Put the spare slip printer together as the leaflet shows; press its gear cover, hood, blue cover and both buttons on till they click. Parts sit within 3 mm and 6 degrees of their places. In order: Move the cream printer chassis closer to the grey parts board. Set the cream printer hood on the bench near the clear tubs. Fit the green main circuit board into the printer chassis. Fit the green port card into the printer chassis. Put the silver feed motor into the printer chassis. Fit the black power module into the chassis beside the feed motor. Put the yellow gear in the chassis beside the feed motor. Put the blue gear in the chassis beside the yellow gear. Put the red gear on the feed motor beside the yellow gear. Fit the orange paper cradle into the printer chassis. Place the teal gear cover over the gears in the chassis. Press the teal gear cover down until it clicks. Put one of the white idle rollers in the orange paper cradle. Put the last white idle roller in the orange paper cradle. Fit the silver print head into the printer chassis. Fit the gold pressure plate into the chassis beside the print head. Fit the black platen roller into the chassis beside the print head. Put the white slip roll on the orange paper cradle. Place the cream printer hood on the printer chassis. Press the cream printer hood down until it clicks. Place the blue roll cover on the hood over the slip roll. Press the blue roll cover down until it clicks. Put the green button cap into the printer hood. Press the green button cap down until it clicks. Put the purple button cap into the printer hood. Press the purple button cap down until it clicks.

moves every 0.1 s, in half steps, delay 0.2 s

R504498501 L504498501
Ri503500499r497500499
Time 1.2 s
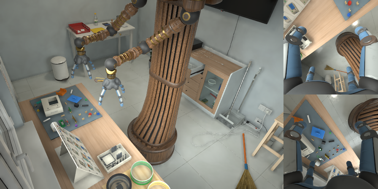C538 R383740634500600500569500428195t500390679i609500679m500609679r391500679e441674721 L457734541500600500431500572196t500610679i610500679m500390679r390500679e516670627

Ri513500494r487500494
Ri523500489r477500489
Ri526500486r474500486
Ri521500486r479500486
Ri514500489r486500489
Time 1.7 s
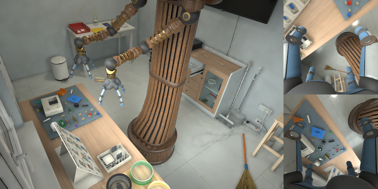C538 R384740634500600500569500428195t500390679i627500671m500609679r373500671e441674721 L457734541500600500431500572196t500610679i610500679m500390679r390500679e516670627

Ri505500495r495500495
Ri505500496r495500496
Rt500501500i506500495r494500495
R503496494t500506500m500494500 L508498489500498500500
R502494488t500511500i504500496m500489500r496500496 L516494474500494500500
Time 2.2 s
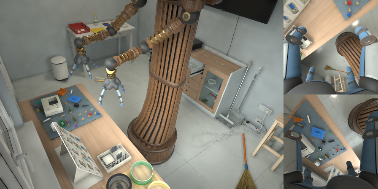C538 R384740634500600500569500428195t500390679i640500663m500609679r360500663e441674721 L457734541500600500431500572196t500610679i610500679m500390679r390500679e516670627

R501490476t500511500m500489500 L528488447500488500500
R501486464500502502500t500509500m500489500 L542484421500482502500
R501482452500504502500t500506500m500490500 L555480403500478502500
R501480437t500505500m500496500 L566478396500474500500
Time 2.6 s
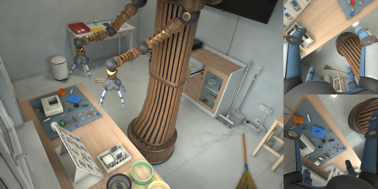C538 R383739631500600500569500428178t500401679i643500660m500599679r357500660e439673719 L460732535501600500427501568196t500610679i610500679m500390679r390500679e514670624

R502476432500504500500t500505500m500496500 L574476398500474500500
R506474428498504502500t500500501i503500497m500493501r497500497 L577478400500474500500
R509474426498504502500t500512501i501500499m500473500r499500499 L583476405498474500500e476488430
R511476427t500501499i504500496m500500499r496500496 L588476412498474500500
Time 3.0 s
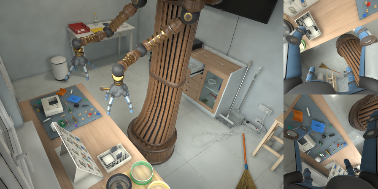C538 R383735618500600500567500426162t500409679i642500661m500591679r358500661e433673709 L473728513500600501416500553196t500610679i610500679m500390679r390500679e508669610

R513476427498502502500t500510500i504500497m500492500r496500497 L591476416500474500500
R515476427498504502500t500495499i503500497m500514499r497500497 L595476419500474500500
R519476428500504502500i505500496r495500496 L600476422498474500500e482480427
R521476428500504502500 L604478426498474500500e472462427
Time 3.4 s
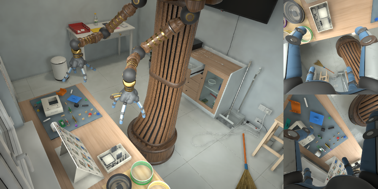C538 R384730601499600499565500424146t500415679i641500662m500580680r359500662e427671696 L492723492500600501406499535196t500610679i610500679m500390679r390500679e504667594

R521476428498504502500 L607476435498474498500e481468422
R523476429 L610476439498474498500
R527476429498502502500 L613476444498474500500e494470418
R530476430498504502500 L616476450500474500500e492460416
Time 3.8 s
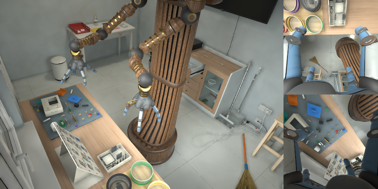C538 R388724582499600499563500422158t500411679i646500658m500589679r354500658e421668680 L517717473500600501401500513196t500610679i610500679m500390679r390500679e500661572

R532478432 L617478459500474498500e506472416
R532478432500502502500 L621478463498474498500
R536478433500504502500 L622476467498474500500e520480418
R538476433498504502500 L623476474500474500500e515458411
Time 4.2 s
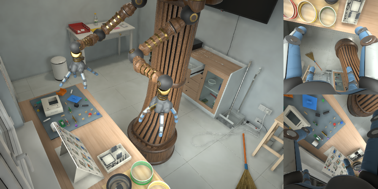C538 R394720566498600499561500421158t500411679i646500658m500589679r354500658e419665666 L543712462500600501400500492196t500610679i610500679m500390679r390500679e501655554

R538478435 L624478482500474498500e525464415
R538478437498502500500 L625476488500474498500e538484423
R541478437498504500500 L626476494498474498500e545492426
R543478438498504502500 L625476500498474498500e547484428
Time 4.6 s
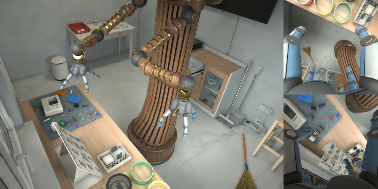C538 R402715551497600499559501419158t500411679i646500658m500589679r354500658e418661653 L570707457499600501404500472196t500610679i610500679m500390679r390500679e507648534

R545478440 L624476508500474498500e540458421
R547480442498502502500 L623476514500474498500e546458422
R547480444498504500500 L622476520500474500500
R547478444 L621476528500474498500
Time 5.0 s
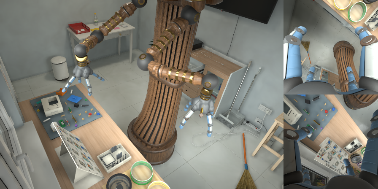C538 R410711538497600498557501418159t500411679i646500658m500589679r354500658e420658643 L595703456499600501410500455196t500610679i610500679m500390679r390500679e515643521

R550480447498502502500e513474439 L620476534498474498500
R550480449498502502500 L618474539498474498500
R552480451498504500500 L614474547500474498500e565460441
R554480451 L612474553500472500500e568448439
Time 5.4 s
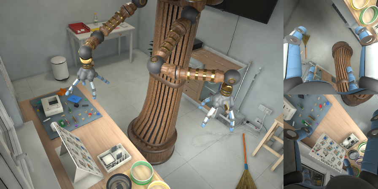C538 R422706523496600498555501416159t500411679i646500658m500589679r354500658e423653627 L625697462499600500423500436196t500610679i610500679m500390679r390500679e535640503

R554480451498502502500 L609474558500472500500e576468450
R556478452498502502500 L608476564500474498500e580486463
R559478454500502500500 L605476570500474498500e583492470
R559480458500504500500 L600474575500474498500e587492474
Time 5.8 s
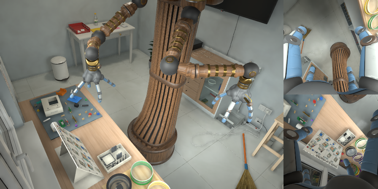C538 R432703512496600498553500415159t500411679i646500658m500589679r354500658e427649617 L648692472499600500436499423196t500610679i610500679m500390679r390500679e548632493

R561482458 L597474581500474498500e586492478
R561480458498502502500 L592474586500474498500e589492483
R560480460498502502500 L586476589500474500500e591492487
R562480463498502500500 L583476593500474500500e592490491
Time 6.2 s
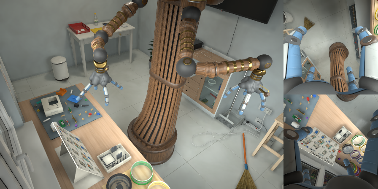C538 R446698501495600498551501414159t500411679i646500658m500589679r354500658e434644606 L671687487499600500453500412196t500610679i610500679m500390679r390500679e569630486

R564480465498502500500 L579474598502472498500e591490497
R566480465498504502500 L574476604502472498500e592492503
R563482467 L567476607500474498500e592490507
R561482471498502500500 L563474608500474498500e591488511
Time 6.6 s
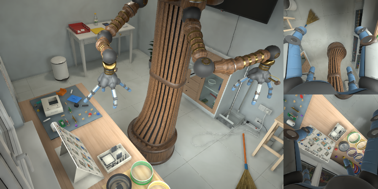C538 R460694492495600498549501413159t500411679i646500658m500589679r354500658e443640595 L690682507499600500473500404196t500610679i610500679m500390679r390500679e592627484

R554484476 L555474607500474500500e588462507
R545486482498502500500 L547478606500476500500e582446506
R534488489 L534482588502480498500e561468511
R521494493 L519486561502486498500
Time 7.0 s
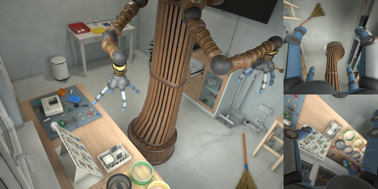C538 R473691484494600497547501412159t500411679i646500658m500589679r354500658e452635587 L704677530499600499493499400196t500610679i610500679m500390679r390500679e614622485

R510496497500500500500 L509492534
hold
hold
hold
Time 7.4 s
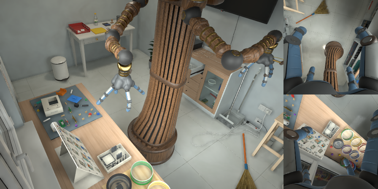C538 R479689481494600497546500411159t500411679i646500658m500589679r354500658e456633584 L710674545500600500504500400196t500610679i610500679m500390679r390500679e625617488

hold
hold
L501498506
R501496508 L501498508
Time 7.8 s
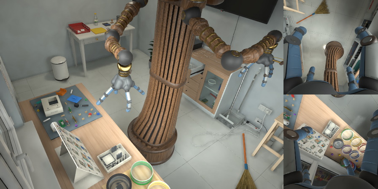C538 R479690481494600497546500411159t500411679i646500658m500589679r354500658e456633584 L710674544500600500504500400196t500610679i610500679m500390679r390500679e625617488

R501496508 L501498508
L501498506
hold
hold
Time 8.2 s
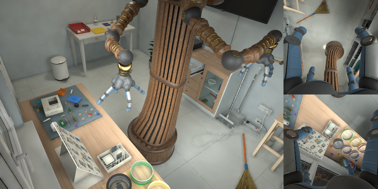C538 R479689482494600497546500411159t500411679i646500658m500589679r354500658e455633584 L710674545500600500504500400196t500610679i610500679m500390679r390500679e626617488

B502498502
B509492508
B520482517
B530474525
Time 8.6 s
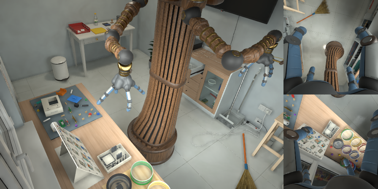C538 R479689481494600497547500412159t500411679i646500658m500589679r354500658e455633584 L710674546500600500504500400196t500610679i610500679m500390679r390500679e626617488

B537468530
R487500504 B541465532
B540465532
B536470529
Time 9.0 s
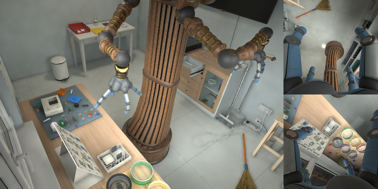C538 R474689474494600497554500416159t500411679i646500658m500589679r354500658e444634576 L699674557500600500512500401196t500610679i610500679m500390679r390500679e620617492

B528476524
L515506506500498502500 B518484516
B507494507
hold
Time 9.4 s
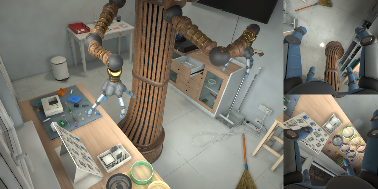C538 R468689466495600496560500420159t500411679i646500658m500589679r354500658e430633564 L686674567500600500521500402196t500610679i610500679m500390679r390500679e614617497

hold
hold
hold
hold
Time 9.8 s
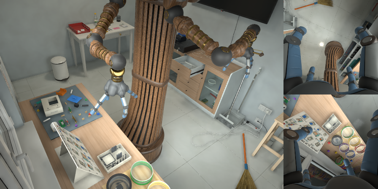C538 R471689466494600496561501421159t500411679i646500658m500589679r354500658e429633562 L688675569499600500522500402196t500610679i610500679m500390679r390500679e614617498

hold
hold
hold
hold
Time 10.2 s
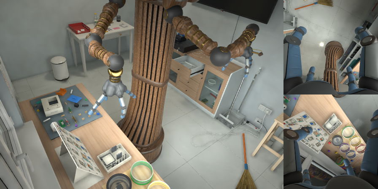C538 R468689466495600496561500421159t500411679i646500658m500589679r354500658e428633563 L685674568500600500522500402196t500610679i610500679m500390679r390500679e613617497

L501500504
R497502504 L497500504
R493508503e507504495 L495506503e492510497
R495514503e507512495 L495514503e494520497
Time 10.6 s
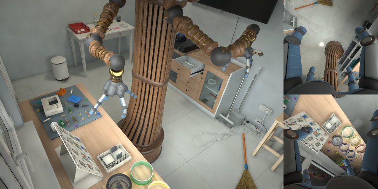C538 R470689466494600496561500421159t500411679i646500658m500589679r354500658e428633562 L687674568499600500522500402196t500610679i610500679m500390679r390500679e613617498

R497520504e509520495 L497520504e496526497
R499526504e509524495 L502528502e496530497
R501534504e509532495 L501536504e496536497
R501538504e509538495 L501540504e496544497
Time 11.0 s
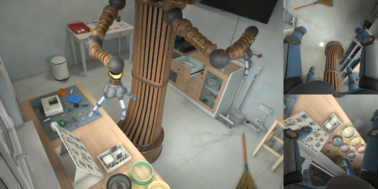C538 R469693466495600496561500421159t500411679i646500658m500589679r354500658e428637562 L686678568500600500522500402196t500610679i610500679m500390679r390500679e613621497

R501544506e509540495 L499544504e494548497
R499550504e508542497 L499550504e492550499
R497550504e510542497 L497550504e494550499
R499542504e508538497 L497542504e494544497
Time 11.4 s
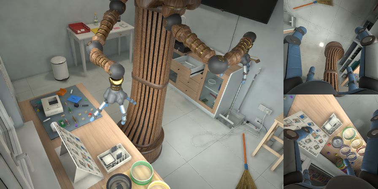C538 R469703466494600496561500421159t500411679i646500658m500589679r354500658e428646562 L686689568500600500522500402196t500610679i610500679m500390679r390500679e613630498

R499540504e509536495 L499540504e494542497
R499540504e509536495 L499540504e496542497
R499540504e509538495 L499540504e496544497
R499538504e509538495 L499540504e496544497
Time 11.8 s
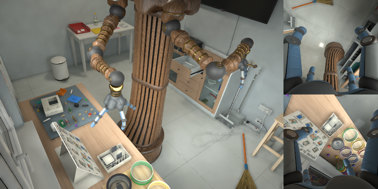C538 R469714466494600496561500421159t500411679i646500658m500589679r354500658e428656563 L686699568500600500522500402196t500610679i610500679m500390679r390500679e613640498

R499540504e509538495 L499542504e494544497
R499538504e507536495 L499540504e496542497
R499538504e507538495 L499540504e496544497
R499540504e508540497 L499540504e494546497
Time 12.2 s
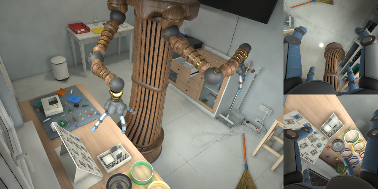C538 R469725466494600496561500421159t500411679i646500658m500589679r354500658e428668563 L686710568500600500522500402196t500610679i610500679m500390679r390500679e613652498

R499544504e508540497 L499542504e494546497
R499540504e507536495 L499540504e494544497
R499540504e507538495 L499542504e494544497
R499542504e508540497 L499544504e494544497
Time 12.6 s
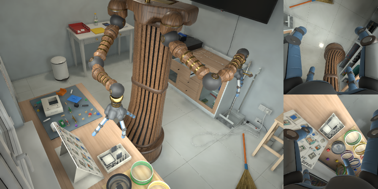C538 R469733466494600496561500421159t500411679i646500658m500589679r354500658e428675563 L686718568500600500522500402196t500610679i610500679m500390679r390500679e613659498

R499540504e508538497 L500540502e494544497
R499534504e507534495 L500536502e494542497
R499538504e507536495 L499538504e496542497
R499542504e508540497 L499542504e496544497
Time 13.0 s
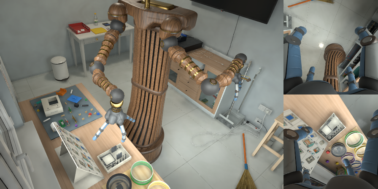C538 R469743466494600496561500421159t500411679i646500658m500589679r354500658e428685563 L686728568500600500522500402196t500610679i610500679m500390679r390500679e613669498

R499542504e508538497 L499542504e494544497
R499536504e507534497 L499538504e494540497
R499532504e507532495 L499534504e496538497
R499534504e507534495 L499534504e496540497
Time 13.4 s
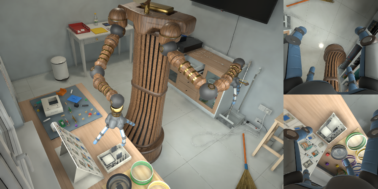C538 R469753466494600496561500421159t500411679i646500658m500589679r354500658e428696563 L686738568500600500522500402196t500610679i610500679m500390679r390500679e613680498

R499540504e508538497 L499540504e494544497
R499540504e508536497 L500540502e494542497
R500536502e507532495 L500536502e494538497
R500534502e507534495 L499536504e496540497
